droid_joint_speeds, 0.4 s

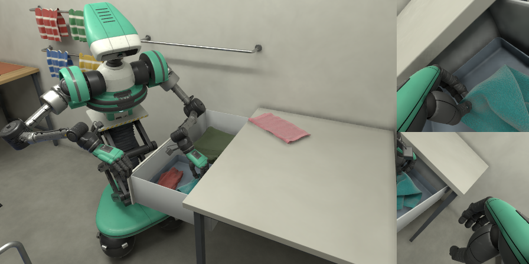R joints 45 64 -31 118 74 -57 -1, 526 -195 281, 13 11 -99, 75 64 17, 43, tips 15 18 125, 21 76 126, 4 75 125, -13 76 122, -27 78 109. L joints 41 31 -49 103 7 -86 70, 543 141 102, 0 0 -100, -93 -37 0, 4, tips 17 -40 123, 21 -59 126, 4 -58 125, -13 -52 122, -27 -54 110. Torso joints 181. Base. Camera 1454 -457 976, -72 48 -50, 57 82 -4

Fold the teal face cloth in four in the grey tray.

[0.00, 0.00, 0.00, 0.00, 0.00, 0.00, 0.00, 0.55, 0.000, 0.000, 0.000, 0.000, 0.000, 0.000, 0.000, 0.000, 0.000, 0.000, 0.000, 0.000, 0.000, 0.000, 0.000, 0.00, 0.17, 0.10, 0.35, 0.19, -0.12, -0.20, 1.00, 0.000, 0.000, 0.000, 0.000, 0.000, 0.000, 0.000, 0.000, 0.000, 0.000, 0.000, 0.000, 0.000, 0.000, 0.000, 0.000, 0.000, 0.000, 0.000]
